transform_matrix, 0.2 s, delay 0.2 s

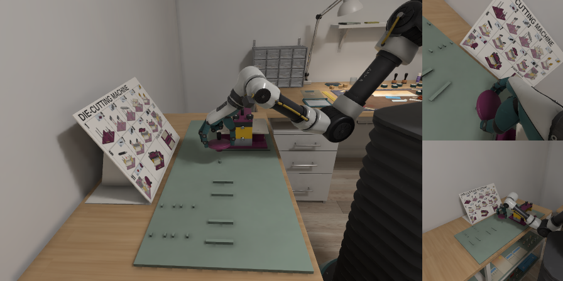R 544 -318 87, -3 -5 -100, 95 -32 -1, 68, tips 15 5 125, 24 88 125, 6 89 125, -9 40 57, -21 40 52. Base. Camera 755 390 455, -23 -87 -44, -96 27 -4
matrix: 0.316 0.948 -0.029 0.544 0.947 -0.318 -0.046 -0.318 -0.053 -0.013 -0.998 0.087; gripper: 0.068; thumb: 0.015 0.005 0.125; index: 0.024 0.088 0.125; middle: 0.006 0.089 0.125; ring: -0.009 0.040 0.057; little: -0.021 0.040 0.052
base: 0.000 0.000 0.000

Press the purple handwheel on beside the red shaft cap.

matrix: 0.306 0.952 -0.016 0.544 0.952 -0.306 0.031 -0.321 0.024 -0.024 -0.999 0.127; gripper: 0.053; thumb: 0.017 0.043 0.118; index: 0.022 0.068 0.124; middle: 0.006 0.069 0.122; ring: -0.010 0.041 0.057; little: -0.021 0.041 0.052
